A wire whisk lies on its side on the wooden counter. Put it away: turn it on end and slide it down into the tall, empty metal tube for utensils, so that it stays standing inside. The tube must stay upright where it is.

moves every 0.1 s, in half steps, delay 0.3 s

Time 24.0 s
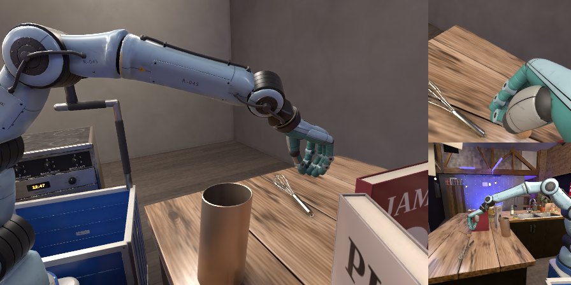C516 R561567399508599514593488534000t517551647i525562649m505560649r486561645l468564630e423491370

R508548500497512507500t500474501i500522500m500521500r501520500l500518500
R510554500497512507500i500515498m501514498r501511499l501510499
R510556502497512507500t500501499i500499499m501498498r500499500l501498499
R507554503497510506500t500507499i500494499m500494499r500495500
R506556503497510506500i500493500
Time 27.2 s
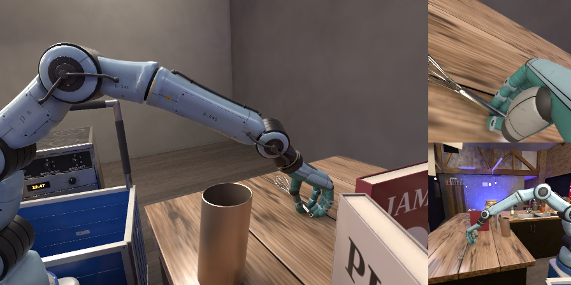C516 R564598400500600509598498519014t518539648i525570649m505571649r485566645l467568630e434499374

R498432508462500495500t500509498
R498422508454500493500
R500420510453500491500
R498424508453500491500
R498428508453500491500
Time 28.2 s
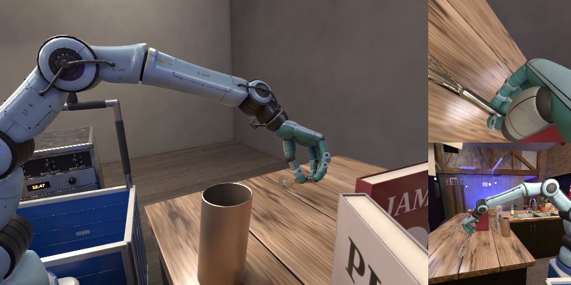C516 R563571400510589455598499520013t518539648i525570649m505570649r485565645l467568630e427495385

R498452508453500493500
R499460506459500492500
R499470504467500493500
R499482504478500496500
hold
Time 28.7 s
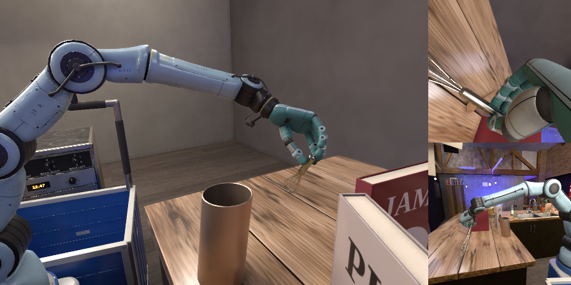C516 R564559400514567428598501520013t519539648i525570649m505570649r485565645l467568630e427496392

Rt498509498
hold
hold
R498490502496496499500
R496478501490492498500
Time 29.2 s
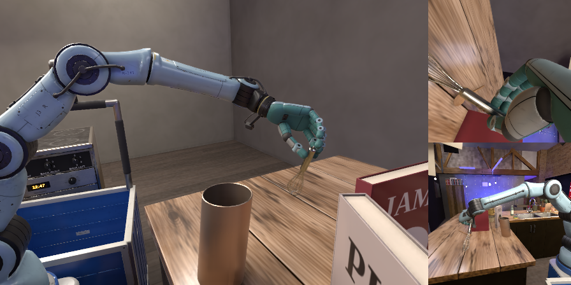C516 R564557400516560421598501520013t518539648i525570649m505570649r485565645l467568630e428497393

R494456499482484497500
R491440496476478495500
R485422493473472493500
R480410488469470492500
R472398478469470492500
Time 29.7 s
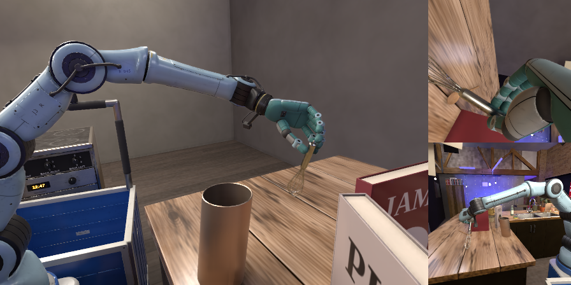C516 R563550400523552418596501528013t518539648i525570649m505570649r485565645l467568630e424495392

R463394468469472494500
R454396456473476495500
R447400449478480496500
R440408439486486497500
R434414432492492498500
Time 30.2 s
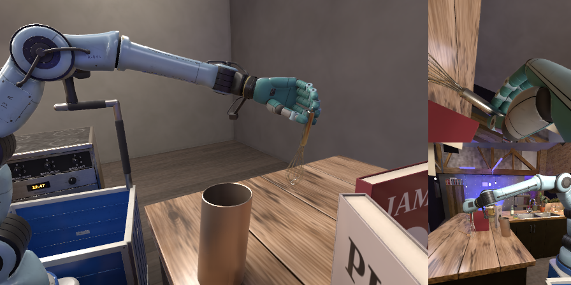C516 R558528395543531415588505547013t518539648i525570649m505570649r485565645l467568630e409486385

R429424427
R425432422498500500500
R422442420
R420450417
R417458415
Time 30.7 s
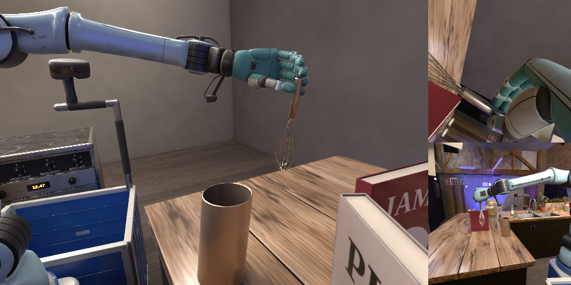C516 R544510380550524417585507553013t518539648i525570649m505570649r485565645l467568630e388479374

R415466412
R413472412
R415478412
R418486417t498509497m500499500r499500500
R425492422
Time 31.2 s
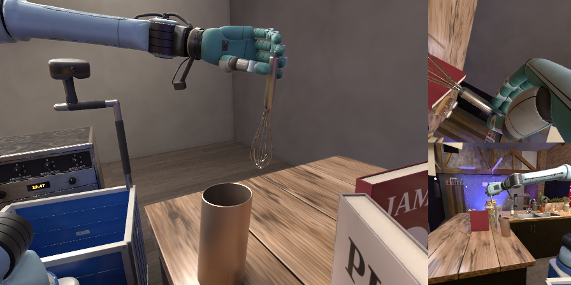C516 R526501361550524417585507553013t518539648i525570649m505570649r485565645l467568630e366477366

R439496437
R453498450
R471498472
hold
R496498497
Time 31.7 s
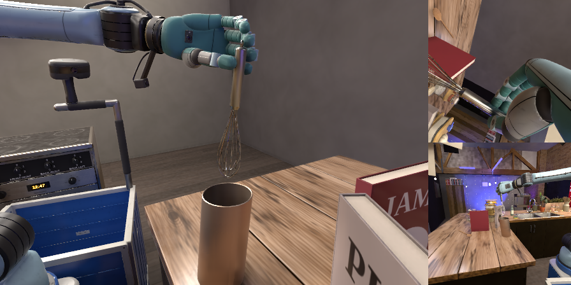C516 R510499346550524417585507553013t518539648i525570649m505571649r484566645l467568630e349478365

hold
Rm500498499r501498500
R500504500
R506526501
R512558502498502500500
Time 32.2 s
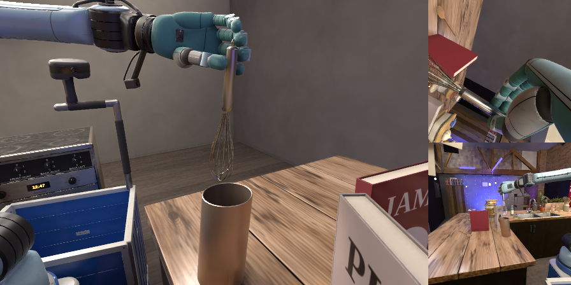C516 R509499344549524416585507552013t518539648i525570649m505571649r484566645l467568630e347478365

R508592502
R500618502
R489630502
R489634502
R487634502
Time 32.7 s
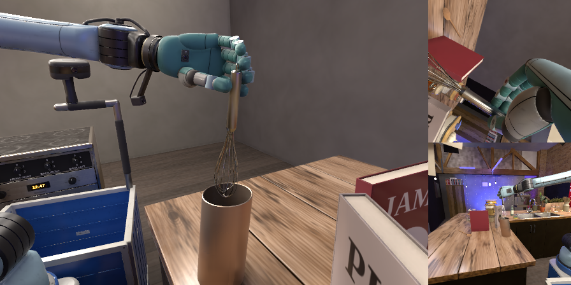C516 R510513344548523416586507551013t518539648i525570649m504571649r485566645l467568630e349480365

R487632502
R489612502
R491582502
R496546501
hold
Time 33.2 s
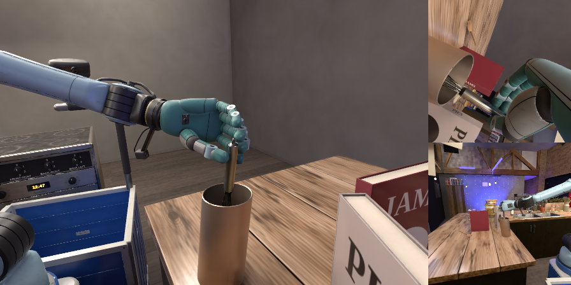C516 R507541344548523416586507551013t518539648i525570649m504571649r485566645l467568630e351488365

hold
hold
hold
hold
R500502500
R500506500
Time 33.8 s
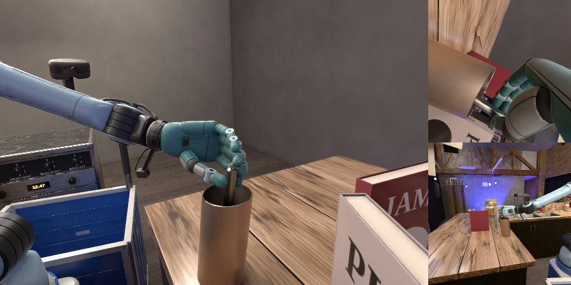C516 R507547345549523416586508551013t518539648i525570649m504571649r485566645l467568630e352490365

R500508500
R500508500
R500510500
R500512500
R500512500
R500498500
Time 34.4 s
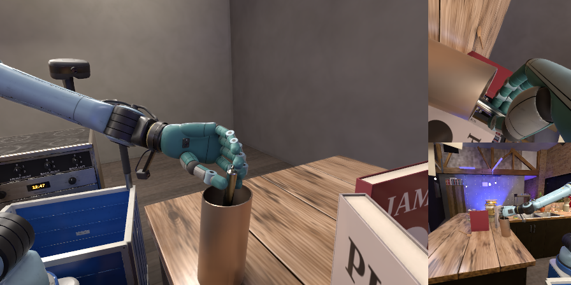C516 R507549344548523416586507551013t517539648i525570649m504571649r485566646l467568630e353490365

hold
hold
hold
hold
Rt501509497i500495499r500498499
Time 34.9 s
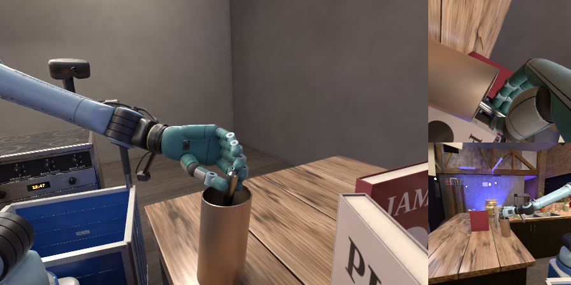C516 R507549344548523416586508551013t516539648i525570649m504571649r485565645l467568630e353491365

R500500500t501508498i500496499
Rt500503499i500498499m500499500r500499500
Rt499500500i500500499m500501500r500501500
Rt500499500i500501500l500501500
Rm500501500r500502500l500502500
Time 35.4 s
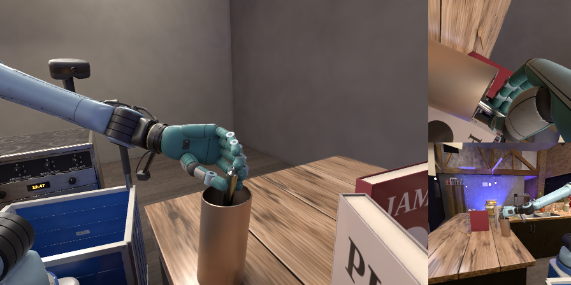C516 R507549344548523416586508551014t517539648i525570649m504571649r485565645l467568630e353491365

Rt500499500i500501500m500501500l500502500
Rt500498500i500502500m500503500r500503500l500503500
Rt500495500i500505500m500505500r500507500l500507500
Rt501496500r500509500l500509500
Rt501498500i500503500r500508500l500508500
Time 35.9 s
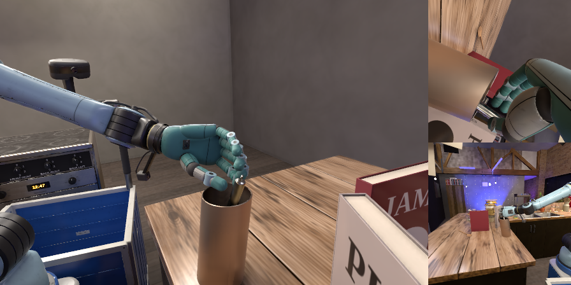C516 R507549344548523416586508551017t516538648i525572649m504572649r485567645l467570630e353491365

R498500502t501501500i500501500l500504500
R497498506t501498500i500503500m500503500r500505499l500505500
R494496511t501494500i500507500m500507500r500507499l501507500
R485488526t500490500i500509500m500509500r500509500l501509500
R473478544t500492500i500508500m500508500r500508500l500508500
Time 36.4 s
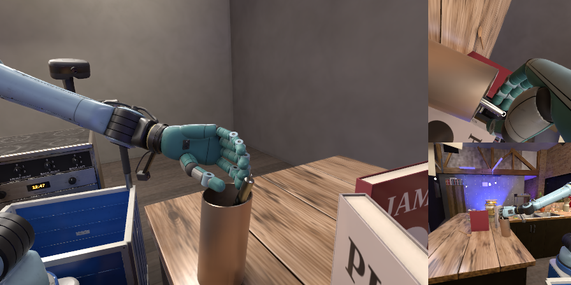C516 R507549345549523416585508551026t517534648i525577649m504578649r485578645l467581630e352491365

R461460566t500495500
R451446584
R447432592
R448426590500500500500
R457432575
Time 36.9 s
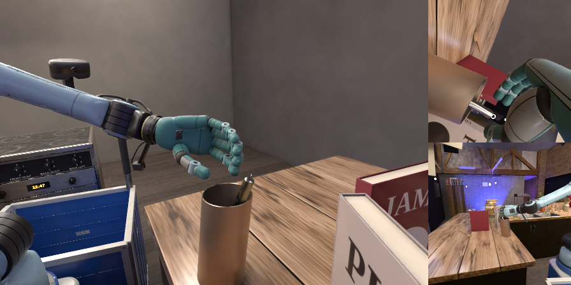C516 R501543355549523416585507551046t518524648i525588649m504588649r485589644l467591630e347489362

R467444555
R479464533
hold
hold
hold
